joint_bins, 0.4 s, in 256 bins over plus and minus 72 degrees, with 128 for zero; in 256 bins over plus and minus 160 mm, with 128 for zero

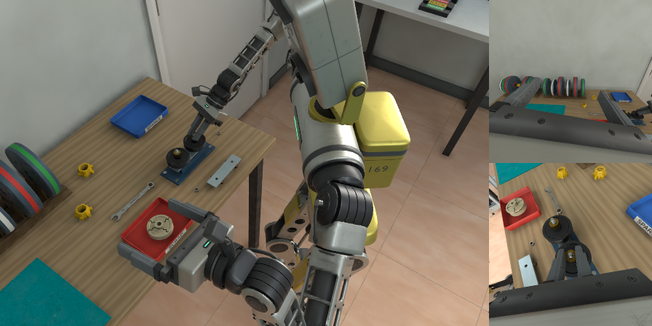R joints 3 89 -39 125 -128 18 18, 388 -277 95, 58 42 -70, 58 -81 0, 19. L joints 24 51 38 130 -91 76 -11, 393 307 500, 84 -53 -7, -53 -81 -24, 110. Torso joints 445. Base. Camera 257 646 1069, -2 -63 -77, -100 4 0

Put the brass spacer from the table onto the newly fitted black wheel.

128 128 128 128 128 127 128 89 128 128 128 128 128 128 128 255 128 128 128 128
